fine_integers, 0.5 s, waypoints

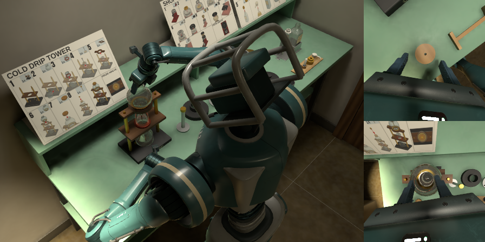R 554 -59 349, 39 7 -92, 17 -98 0, 51. L 336 42 53, 20 -25 -95, -77 -63 0, 79. Base. Camera -278 529 1244, 48 -48 -74, -70 -71 0
55446,-5851,34883,-30303,-2649,-6198,5134,33623,4183,5266,26807,-12705,4382,7950,0,0,0

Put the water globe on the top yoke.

55443,-5850,34875,-30368,-2644,-6085,6634,33618,4159,5338,26846,-12719,4302,7950,0,6,0
